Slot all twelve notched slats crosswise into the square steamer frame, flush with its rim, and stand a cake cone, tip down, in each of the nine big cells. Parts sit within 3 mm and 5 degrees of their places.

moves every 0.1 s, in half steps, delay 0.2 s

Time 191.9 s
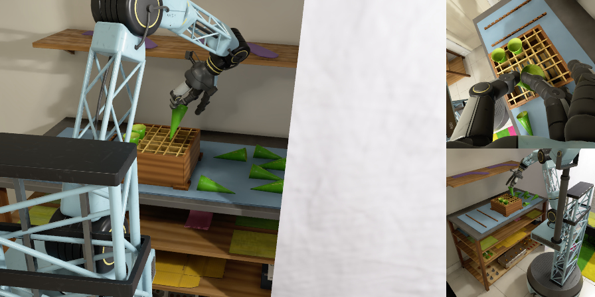C525 R464630604438575522554521581000t500489675i530594676m500508677r470595677e449538496

R448504503545466486500
R466514501531476489500
R484524502518488494500
R494520501
hold
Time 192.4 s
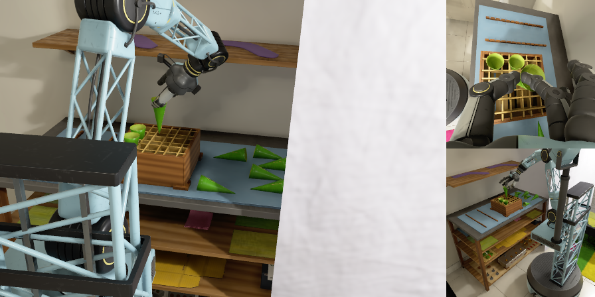C525 R449630605438572533523477595000t500489675i530594676m500508677r470594677e445535487

hold
R500520498500500500500
R501546494502500500500
R501570494
R501580494502500502500
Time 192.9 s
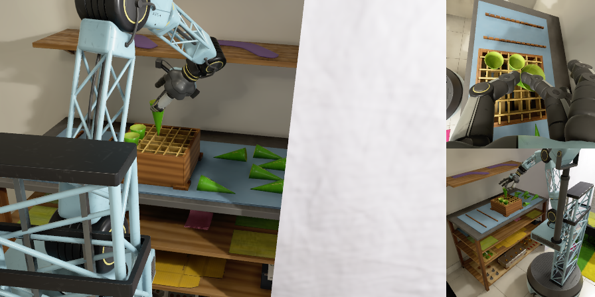C525 R449634605438571534521473594000t500489675i530594676m500508677r470594677e445535488

R500580498
R500568498e507514535
R500548498
R500532498
R502514500
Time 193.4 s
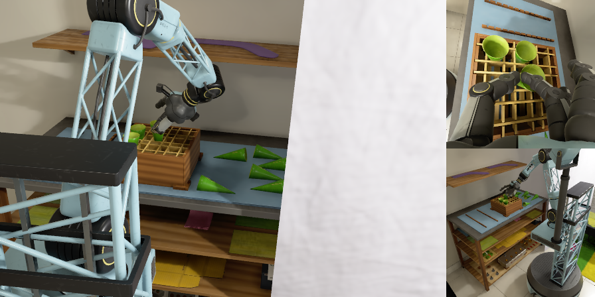C525 R449653604437570535521472594000t500489675i530594676m500508677r470594677e448538496

hold
hold
hold
hold
Rt500506498m500490496
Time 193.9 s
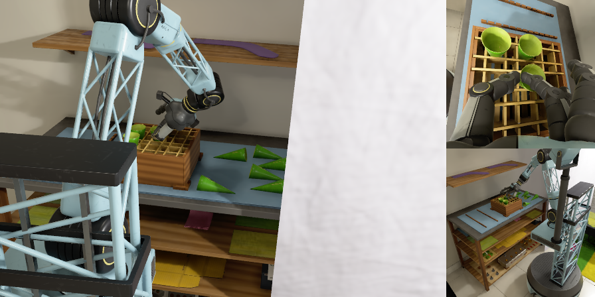C525 R449658604438570535521472594000t500489675i530594676m500508677r470594677e449539498

Rt500501500m500499500
R500500500t500499500m500501500
hold
Rt500499499m500500499
Rt500499499i500502499m500501499r500502499
Rt500495500i500504498m500505500r500504498
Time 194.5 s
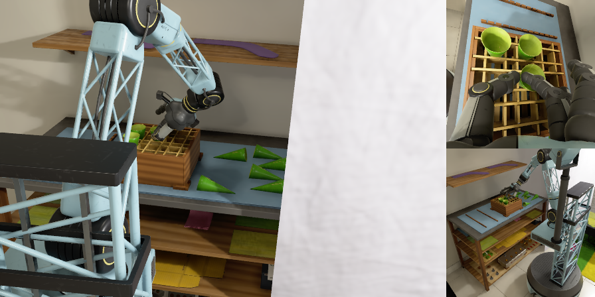C525 R449658604438570535521472594000t500488676i530594676m500510678r470594677e449539498

Rt500491500i500514493m500509500r500516491
Rt500493501i500522488m500507501r500519489
Ri500520488r500519488
Ri500515489r500515489
Ri500509493r500511492
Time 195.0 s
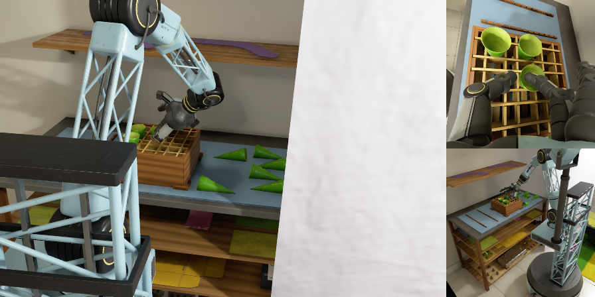C525 R449658604438570535521472594014t500480676i530612667m500518678r470611668e449539498

R500486500i500506495
R500464500r500504497
R512452501499500494500i500501499
R536458501496500484500i500501499
R563476508495500472500
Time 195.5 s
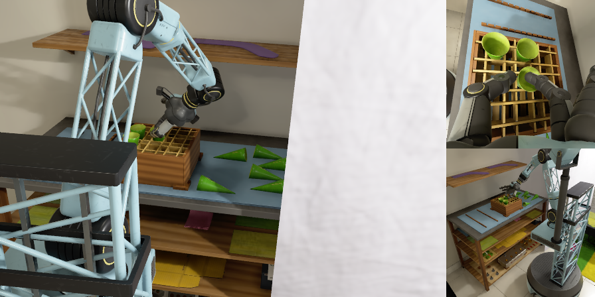C525 R449653604438570535521472594015t500480676i530624658m500518678r470625657e448538496

R588496520494502462500
R602516532494502454500
R608528540493502450500
R608534542493502450500
R608538542493502450500
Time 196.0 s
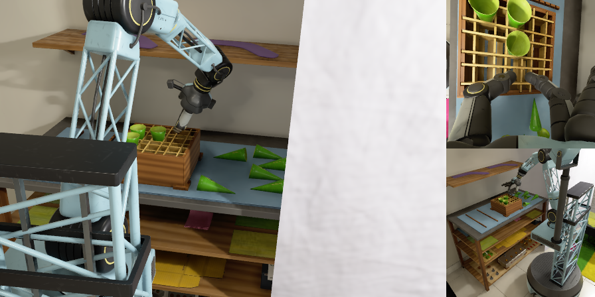C525 R470651608462587531513472595015t500480676i530624657m500518678r470624658e446538495

R608540542493500448500
R607540542495500448500
R607544542495500448500e472534569
R607546542493500446500
R600550541491500445500
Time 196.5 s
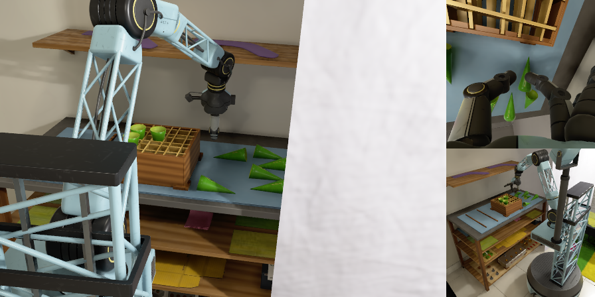C525 R500661619504597526501474597015t500480676i530624657m500518678r470624658e445543509

R596554539491500445500
R579554533491500449500
R557552527492498457500
R536544517493498465500
R519534510496500474500
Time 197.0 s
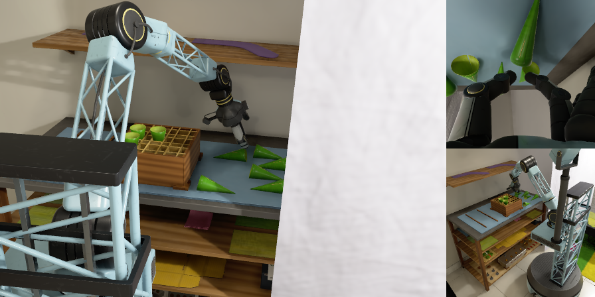C525 R526674629545587518491485598015t500480676i530624657m500518678r470624658e435557531

R507522505496500484500
hold
R502504500
hold
hold
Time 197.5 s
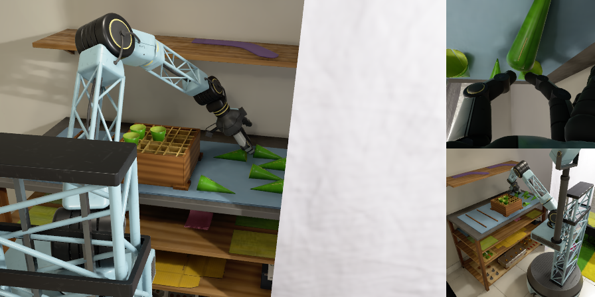C525 R530679631558580515489490599015t500480676i530624657m500518678r470624658e425567542

R513518505502500500500
R525532512
R529538511
R521530508
R510518503
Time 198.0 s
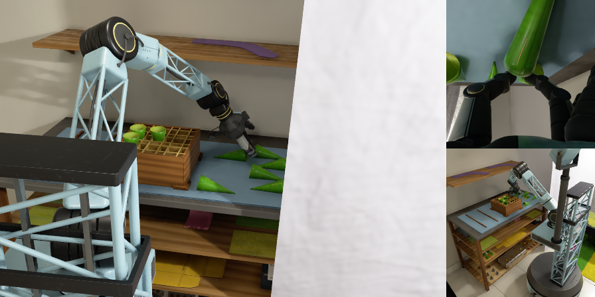C525 R533684632558580515489489599015t500480676i530624657m500518678r470624658e427570545

hold
R500498500502498500500
hold
hold
Rt500502500m500498500
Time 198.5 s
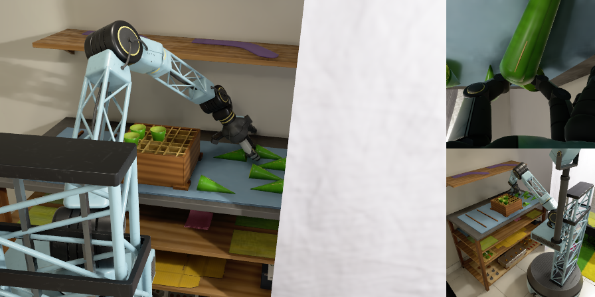C525 R535687633558580517488488599015t500480676i530624657m500518678r470624658e429572547

Rt500505500m500494500
hold
Rt500505500m500494500
Rt500505500m500494500
Rt500505500m500494500
Rt500505500
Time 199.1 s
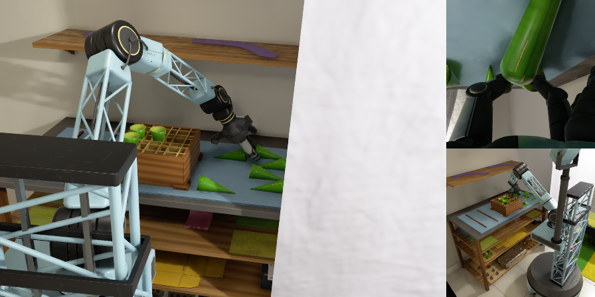C525 R535687633558580517488488599005t500484676i530624657m500513678r470624658e430572547

Rt500502499m500496498
Rt500506497i500495504m500488494r500498502
Rt500511494i500493506m500481490r500494505e510496497
Rt500512494i500493506m500480490r500490508e521490492
Rt500512494i500492506m500480490r500491507e527488489
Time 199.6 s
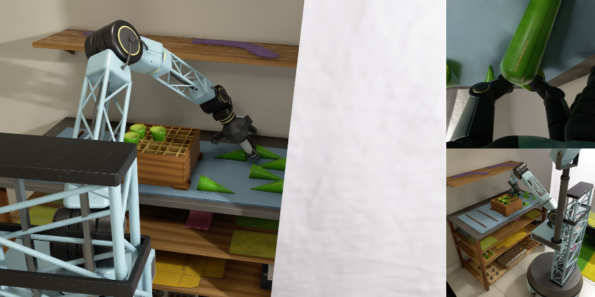C525 R535687633558580517488488599000t500488676i530624658m500508678r470624658e430572547

Ri500492506r500492506e529488487
Rt500512495i500492506r500492505e529488487
Ri500492505r500492505e531488487
Ri500492505r500492505e531488487
Ri500493504r500492505e531488487
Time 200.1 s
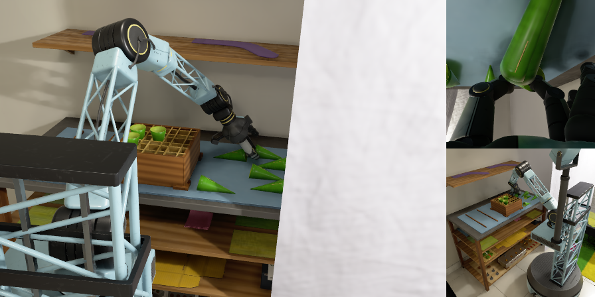C525 R535687633558580516488488599000t500489675i530612667m500507678r470611668e436569544

Ri500493504r500493504e533490487
R500498500e533490487
Ri500495502e533492487
Re533492487
Ri500497501r500498501e535494487
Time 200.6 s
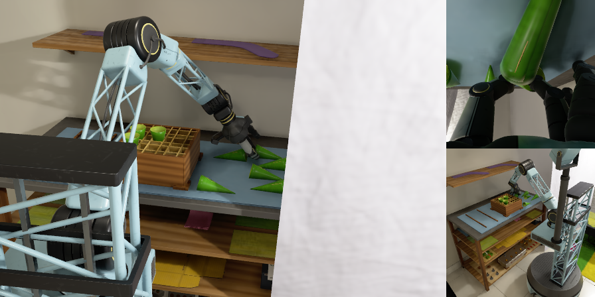C525 R535687633558580516488488599000t500489675i530601674m500507678r470600674e444567541

Ri500496502e535494487
Re537494486
R500492500e533492483
R500470500e520486478
R496448498502502502500
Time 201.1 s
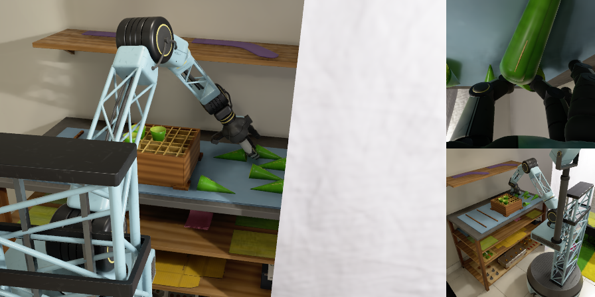C525 R535687633558580516488488599000t500489675i530595676m500507678r470598675e453565537

R480430498510508503500
R459422496519516506500
R429420495529526513500
R411424494540534516500e458448438
R401428493544538520500e455448434
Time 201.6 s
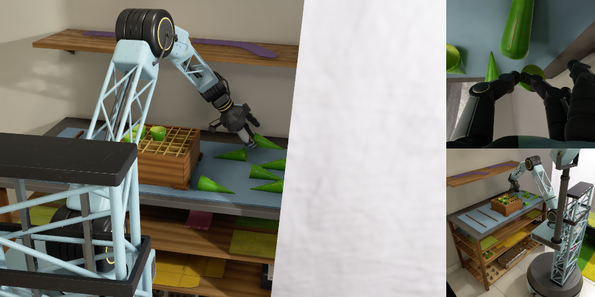C525 R531673633557580519494481598000t500489675i530594677m500507678r470598675e452557529

R397432494544540522500e451452434
R395434492545540526500
R393436494545540526500
R393436492545542528500
R391440492543542532500
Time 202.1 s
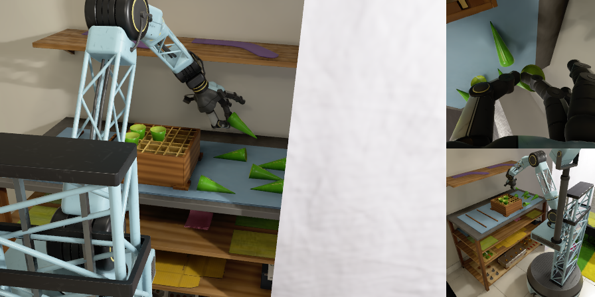C525 R505654631551580533532447578000t500489675i530594677m500507678r470598675e440544511

R391442492543540534500
R391446494544540536500
R395454494542540536500
R403460493538538537500
R407466495536534537500
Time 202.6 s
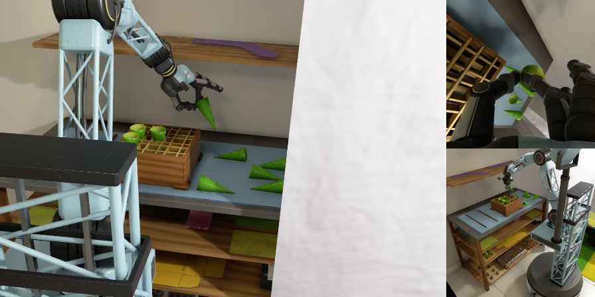C525 R475638630544577547572439533000t500489675i530594677m500507678r470598675e429536493

R411472494534532537500
R421482494529528533500
R433492496525524530500
R454508498516516521500
R476520498509508511500
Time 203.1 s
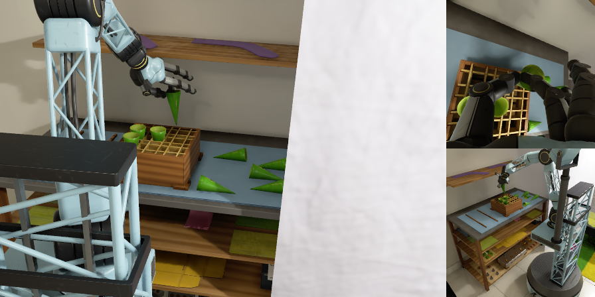C525 R451630629536572559592462490000t500489675i530594677m500507678r470598675e425533482

R492520499
R498508500
hold
hold
R500520500
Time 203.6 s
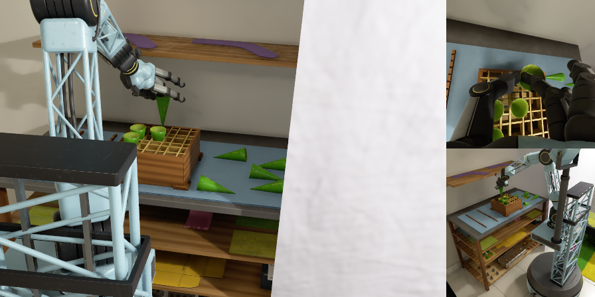C525 R444632628534571562594473480000t500489675i530594677m500507678r470598675e423533481

R500544500502502500500
R500570502e491510533
R500584500e490512541
R502580500e488514541
R498568500e486512538
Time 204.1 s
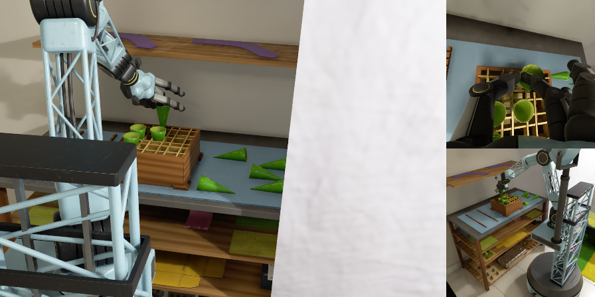C525 R444643629534570563594473479000t500489675i530594677m500507678r470598675e422534485

R500548498
R500532500
R500514498
R500506498
hold
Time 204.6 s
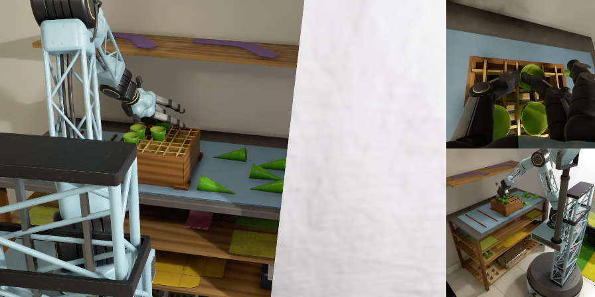C525 R444657628534570563594473479000t500489675i530594677m500507678r470598675e418537494

R500500500
Rt500509496m500485493r500499500
Rt500503499m500495498
Rt500499500m500501500r500501500
Rr500501500
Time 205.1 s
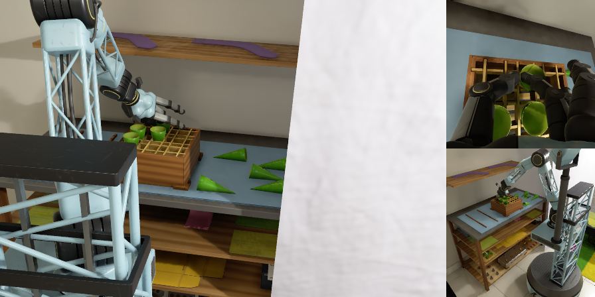C525 R444658628534570563594473479000t500489675i530594677m500508678r470597676e418537494

Rt500499500
Rt500499500m500500499
Rt500497500m500502500
Rt500492500i500510495m500508500r500509495
Rt500489500i500517491m500512500r500514491
